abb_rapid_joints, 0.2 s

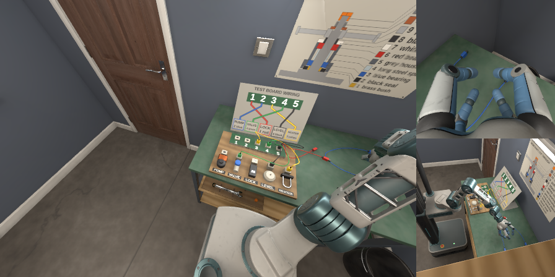R joints 43 -9 27 108 16 2 151, 585 -497 114, 39 -60 -70, -86 3 -51, 51, tips 0 -35 157, 35 0 158, 0 35 158, -35 0 158. Torso joints 561. Base. Head 20 52. Camera 11 188 706, 58 21 -79, 33 -94 0
MoveAbsJ [42.7,-8.9,26.8,107.8,16.5,1.9,151.4], vmax, fine, tool0;
g_MoveTo 51.4;
Set_thumb [0.0,-35.3,157.1];
Set_index [34.6,0.0,157.5];
Set_middle [0.0,35.1,157.8];
Set_ring [-35.1,0.0,157.8];
Set_torso [560.6];
Set_base [0.0,0.0,0.0];
Set_head [19.5,52.1];

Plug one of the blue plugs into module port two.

MoveAbsJ [36.5,-5.9,33.0,101.2,30.8,5.7,161.5], vmax, fine, tool0;
g_MoveTo 51.8;
Set_thumb [0.0,-35.5,157.7];
Set_index [35.5,0.0,157.5];
Set_middle [0.0,35.0,157.8];
Set_ring [-34.8,0.0,157.8];
